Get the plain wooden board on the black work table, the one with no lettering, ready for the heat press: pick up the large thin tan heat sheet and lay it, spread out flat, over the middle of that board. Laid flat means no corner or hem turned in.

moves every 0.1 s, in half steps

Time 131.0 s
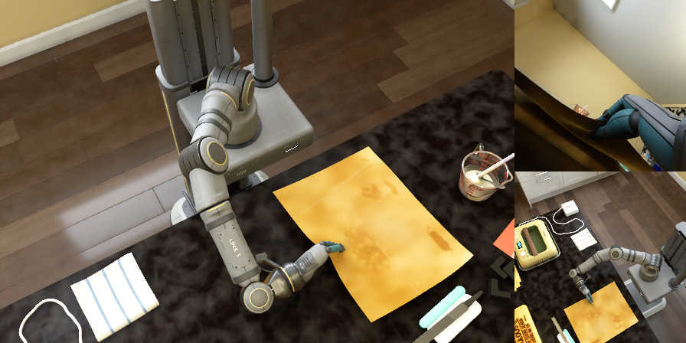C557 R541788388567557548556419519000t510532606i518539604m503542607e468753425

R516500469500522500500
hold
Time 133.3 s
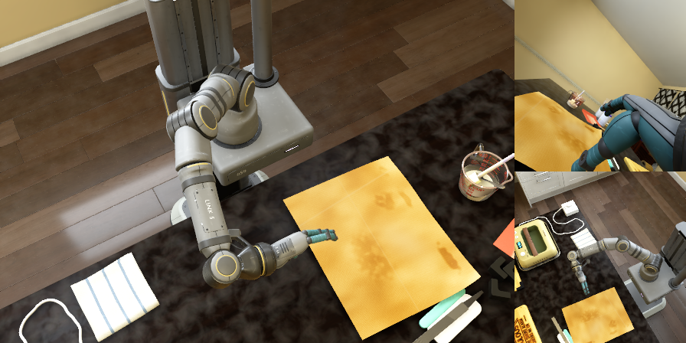C557 R526766380554579530578440518081t513489603i518589604m503590605e464733433

hold
hold
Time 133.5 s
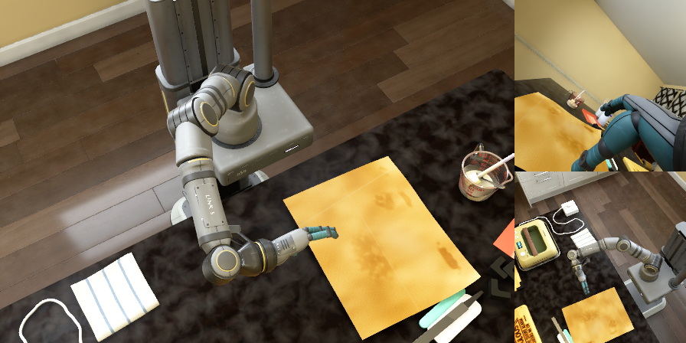C557 R526765380553580529579441519081t513489603i518589604m503590605e465731434

hold
hold
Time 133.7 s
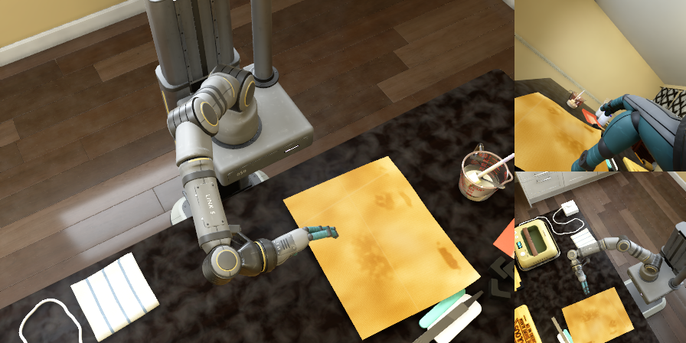C557 R526764380553580529579441519081t513489603i518589604m503590605e465731434

hold
hold
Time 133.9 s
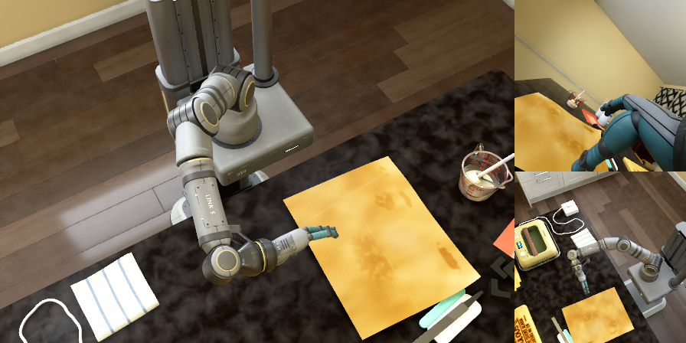C557 R526764380553580529579441519081t513489603i518589604m503590605e465731434

hold
hold
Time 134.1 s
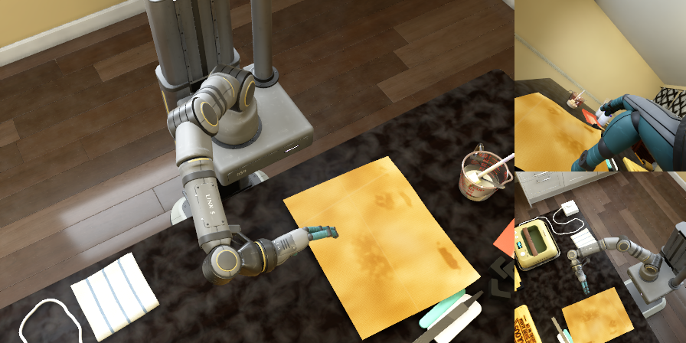C557 R526764380553580529579441519081t513489603i518589604m503590605e465731434

hold
hold
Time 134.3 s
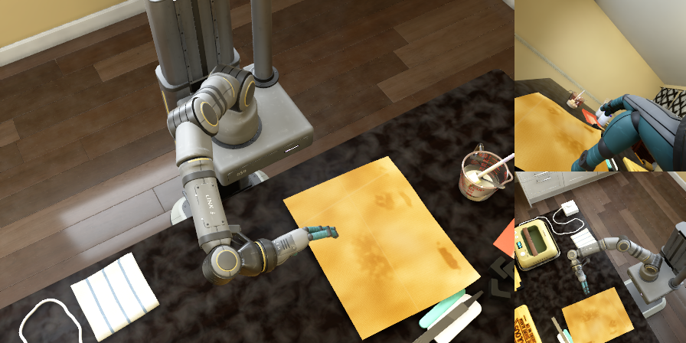C557 R526764380553580529579441519081t513489603i518589604m503590605e465731434

done
